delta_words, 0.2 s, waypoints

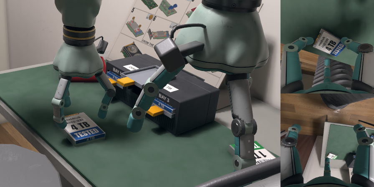R 95 233 398, 0 100 0, -31 0 95, 142, tips 0 -82 147, 71 41 147, -71 41 147. L -94 395 730, 0 100 0, 100 0 7, 83, tips 0 49 146, 42 -25 146, -43 -25 147. Camera 448, 4 43 90, 100 -9 0

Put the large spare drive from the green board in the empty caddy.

R right 0 tipaway 0 L down 3 open 2t500502500i502499500m499500500
